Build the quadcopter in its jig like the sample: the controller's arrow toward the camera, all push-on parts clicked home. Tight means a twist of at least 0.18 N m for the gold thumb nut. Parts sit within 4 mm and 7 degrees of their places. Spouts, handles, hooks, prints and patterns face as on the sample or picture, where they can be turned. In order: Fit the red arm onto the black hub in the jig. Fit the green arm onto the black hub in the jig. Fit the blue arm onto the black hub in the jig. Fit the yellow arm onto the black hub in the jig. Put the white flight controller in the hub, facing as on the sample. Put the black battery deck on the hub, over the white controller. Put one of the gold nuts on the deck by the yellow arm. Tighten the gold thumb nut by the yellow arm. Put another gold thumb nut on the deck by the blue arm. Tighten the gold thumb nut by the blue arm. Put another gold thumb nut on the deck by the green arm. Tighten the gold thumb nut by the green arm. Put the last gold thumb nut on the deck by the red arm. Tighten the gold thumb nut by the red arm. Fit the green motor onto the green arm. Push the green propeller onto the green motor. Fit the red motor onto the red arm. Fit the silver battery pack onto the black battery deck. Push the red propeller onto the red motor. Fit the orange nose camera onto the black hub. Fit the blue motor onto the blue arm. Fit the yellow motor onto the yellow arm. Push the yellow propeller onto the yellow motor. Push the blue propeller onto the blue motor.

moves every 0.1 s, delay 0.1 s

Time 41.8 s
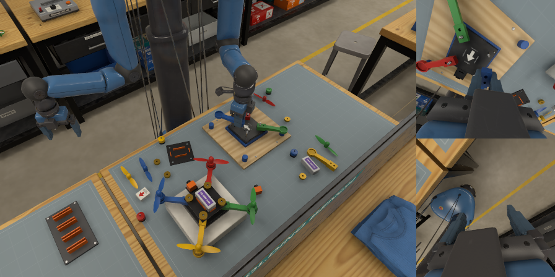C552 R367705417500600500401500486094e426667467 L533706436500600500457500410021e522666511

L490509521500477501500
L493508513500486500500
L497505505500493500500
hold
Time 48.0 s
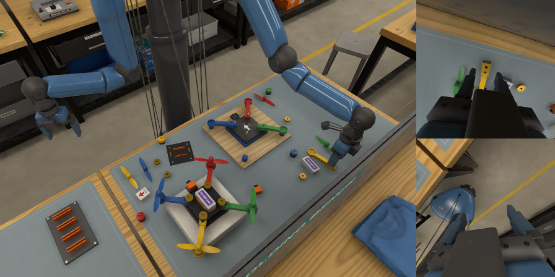C552 R367705417500600500401500486094e426667467 L623720399500600500426500432044e567645454

L500516499
L499519500
L500517500
L500512499
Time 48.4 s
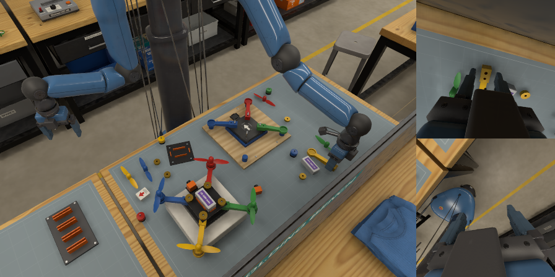C552 R367705417500600500401500486094e426667467 L623727399500600500426500432044e569642452

L500506500
hold
hold
hold
L500500500500500500460
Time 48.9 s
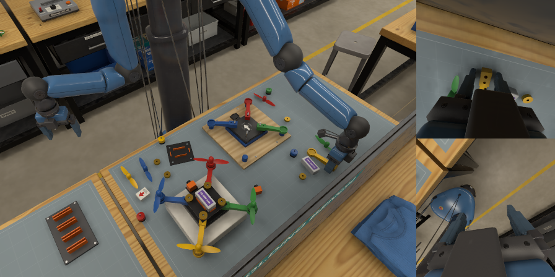C552 R367705417500600500401500486094e426667467 L623729399500600500426500432044e570641451

L500500500500500500460
L500500500500500500460
hold
L500499500500500500466
hold
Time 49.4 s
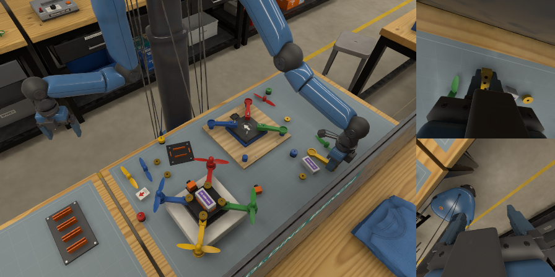C552 R367705417500600500401500486094e426667467 L623729399500600500426500432021e570641451

L500498500
L499491500
L498481501500499500500
L493469503500494500500
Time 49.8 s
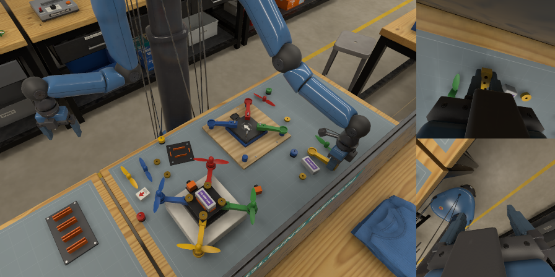C552 R367705417500600500401500486094e426667467 L622725399500600500427500432021e568644453

L486460506500489500500
L474461510500480500500
L464468514501472500500
L460479516501467501500
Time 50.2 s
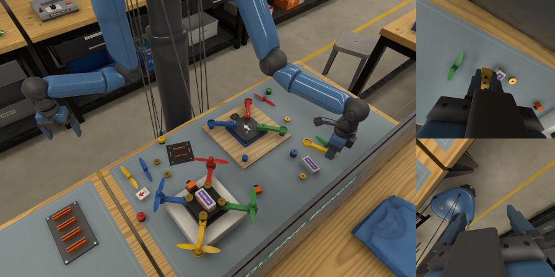C552 R367705417500600500401500486094e426667467 L612708403501600500450500414021e557654461

L458487516500466501500
L458493516500466501500
L458497516500465501500
L458499515500465501500
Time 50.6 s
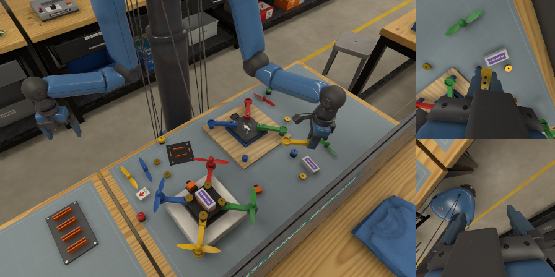C552 R367705417500600500401500486094e426667467 L593704409500600500500500400021e545662471

L458500516501466500500
L458501516501466500500
L458501516500466501500
L459500516500466501500
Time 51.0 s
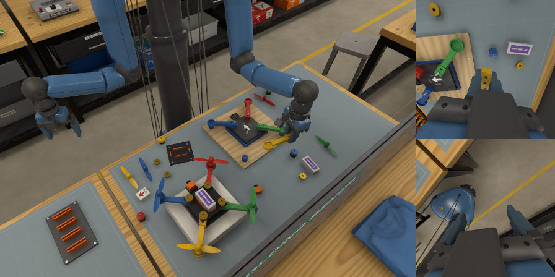C552 R367705417500600500401500486094e426667467 L574704416500600500550500413021e534666482

L459500516500466500500
L459502515500466500500
L458503515500466501500
L459504515500466501500
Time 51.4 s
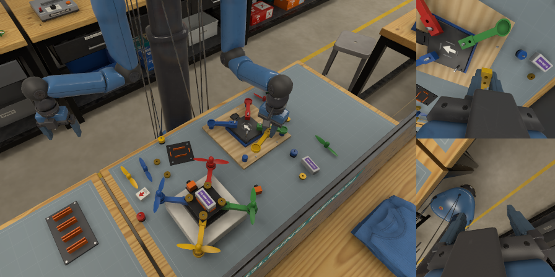C552 R367705417500600500401500486094e426667467 L556705423500600500587500450021e526668493

L461505515500467501500
L470508512500475501500
L481510507500484500500
L491506503500492500500
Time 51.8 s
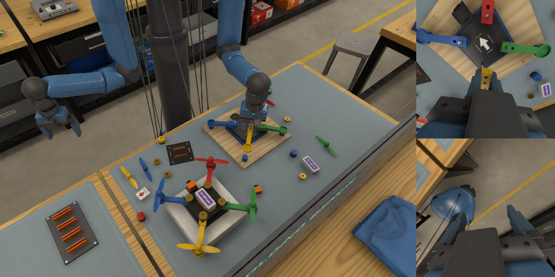C552 R367705417500600500401500486094e426667467 L542708428500600500599500486021e523667503

hold
hold
L501500500
hold
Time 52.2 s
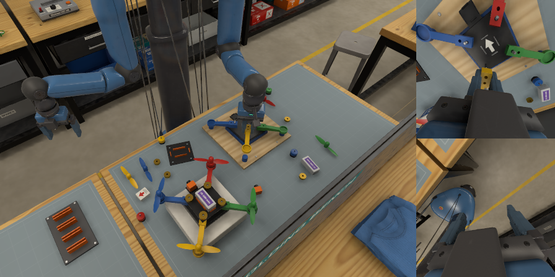C552 R367705417500600500401500486094e426667467 L542709428500600500599500488021e523667503

hold
L499501500
L499503500
L499505500499499500500
L500505500
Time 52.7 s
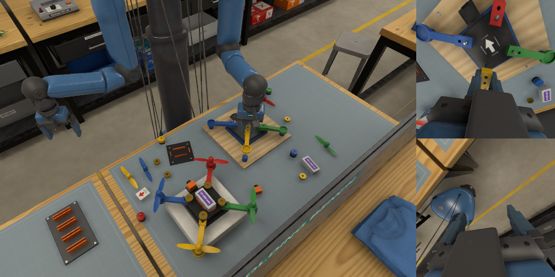C552 R367705417500600500401500486094e426667467 L541710428500600500599500488021e523667504

L500505500500500500500
L500505500
L500505500
L500505500
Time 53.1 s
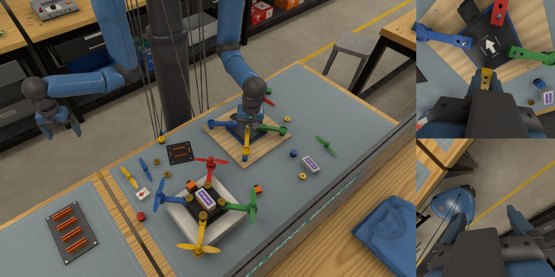C552 R367705417500600500401500486094e426667467 L541713428500600500599500488021e522667504

L500505500
L500505500
L500505500
L500505500
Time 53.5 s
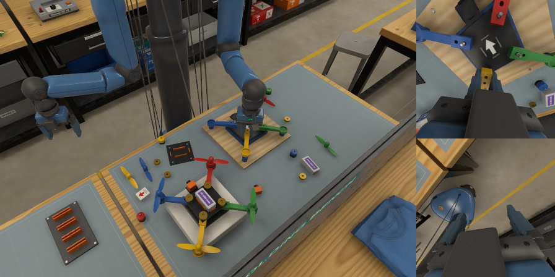C552 R367705417500600500401500486094e426667467 L541715428500600500599500488021e522667504

L500505500
L500505500
L500505500
L500505500
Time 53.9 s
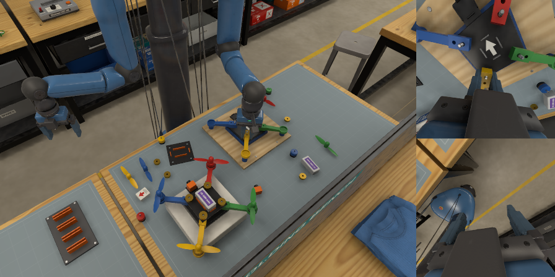C552 R367705417500600500401500486094e426667467 L541718427500600500599500488021e522667505

L500505500
L500505500
L500505501
hold
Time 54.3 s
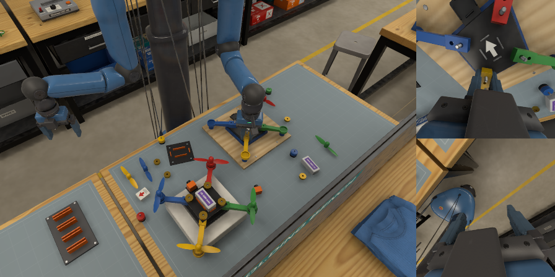C552 R367705417500600500401500486094e426667467 L541720428500600500599500488021e522667505

L500501500
hold
hold
hold
L500500500
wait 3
L500500500500500500512
hold
hold
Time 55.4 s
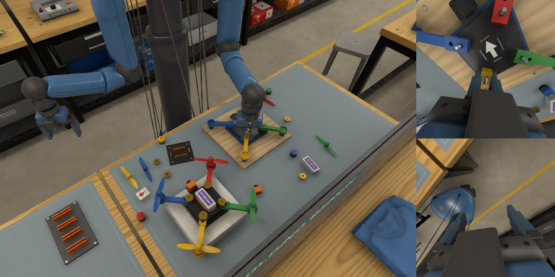C552 R367705417500600500401500486094e426667467 L541720428500600500599500488021e522667505

hold
hold
hold
L500496500
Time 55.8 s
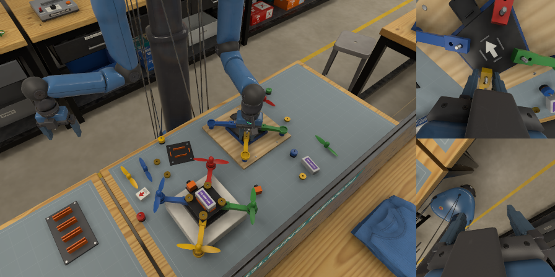C552 R367705417500600500401500486094e426667467 L541720428500600500599500488033e522667505

L500489500
L502478501500502500500
L506465506500507500500
L511461513500515500500
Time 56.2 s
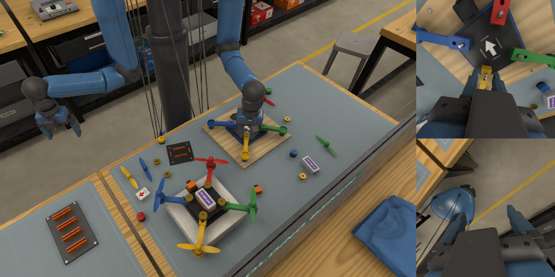C552 R367705417500600500401500486094e426667467 L542713428500600500599500486033e522667505

L518472521500525500500
L524485527500531500500
L527494529500534499500
L528499528500534499500
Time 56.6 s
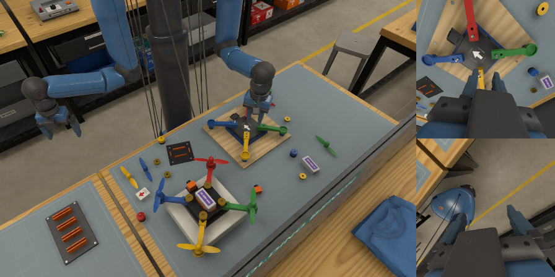C552 R367705417500600500401500486094e426667467 L551702438500600499586500449033e518667509

L529500526501534499500
L530500525501534499500
L531501525501534499500
L532501524501535499500
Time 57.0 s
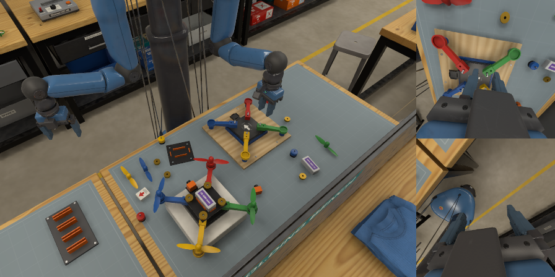C552 R367705417500600500401500486094e426667467 L563702450500600499549499413033e514666508

L532501523501535499500
L532501524501534499500
L532500525501534499500
L530500526501534499500
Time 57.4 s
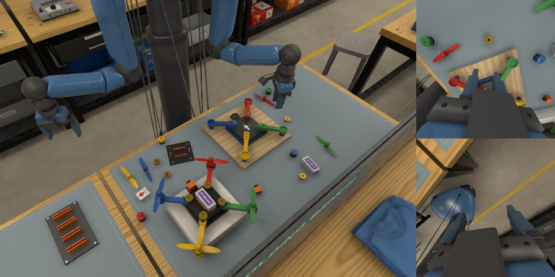C552 R367705417500600500401500486094e426667467 L577702460500600499499499400033e514667503

L527500528501534499500
L524500530501534499500
L522501533501534499500
L519501535501534500500
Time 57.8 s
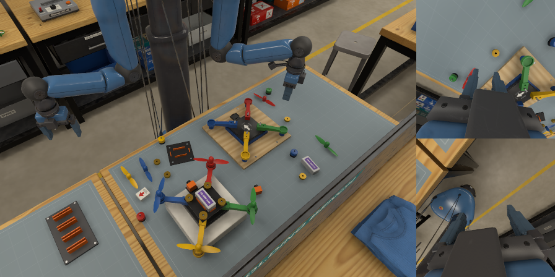C552 R367705417500600500401500486094e426667467 L588702473501600499449500414033e516667499

L517502537501534500500
L514505534501530500500
L510508524501521500500
L506508514501512500500
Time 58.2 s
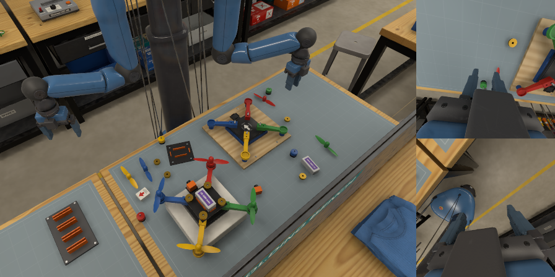C552 R367705417500600500401500486094e426667467 L594703488500600499416499447033e519667497

L503504506501505500500
hold
hold
hold
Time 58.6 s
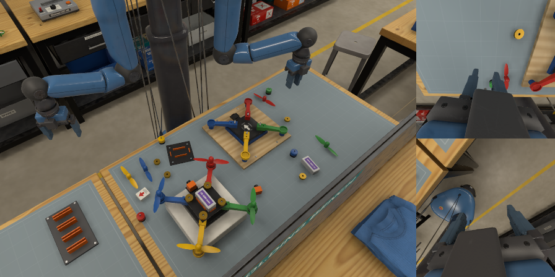C552 R367705417500600500401500486094e426667467 L596705491500600500412500453033e519667497

B499501501
B497507506
B494517513
B490526519
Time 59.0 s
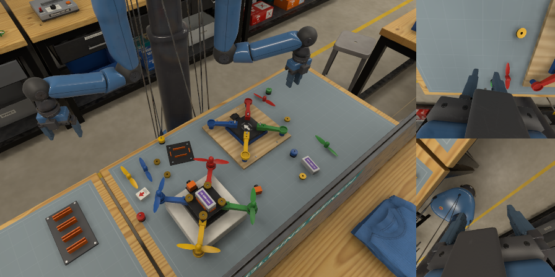C552 R371706417501600500401501484094e429667469 L598704495500600500413500451033e522667500

B487533524
B484538528
B484540530
B484539529
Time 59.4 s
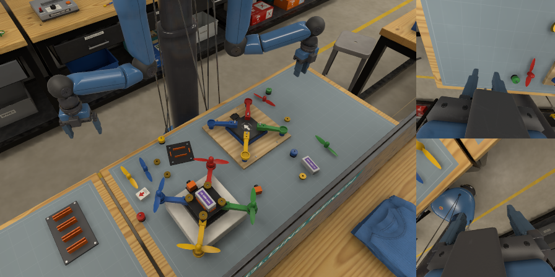C552 R393705421500600500403500476094e445667477 L612705518500600500417500444033e535667516

B486535527
B488529523
B491521517
B494513510
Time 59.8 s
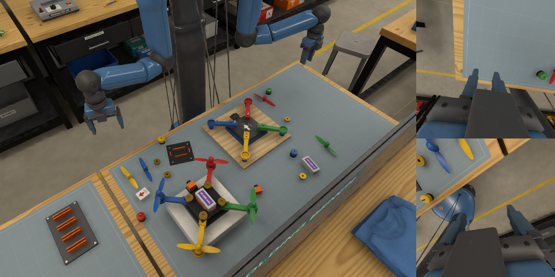C552 R409705426500600500405500469094e458667485 L621705538499600500421499438033e544667531

hold
hold
hold
hold
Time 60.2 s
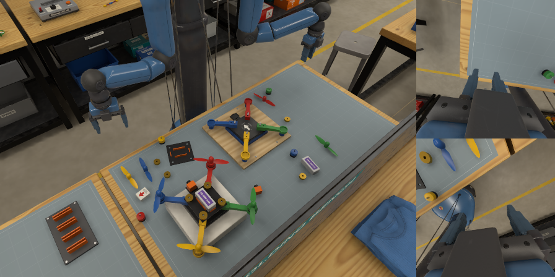C552 R410705426500600500405500469094e459667486 L621705539500600500422500438033e545667532

hold
hold
hold
hold
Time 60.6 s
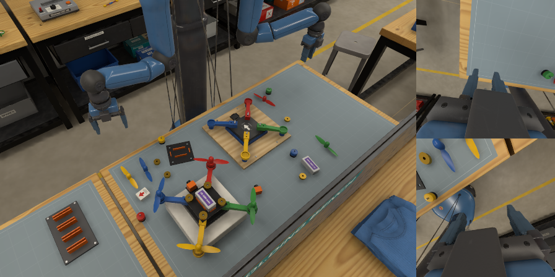C552 R410705426500600500405500469094e459667486 L622705540500600500422500438033e545667532

hold
R503502493500494500460
R508504486500487500460
R513506477500478500460
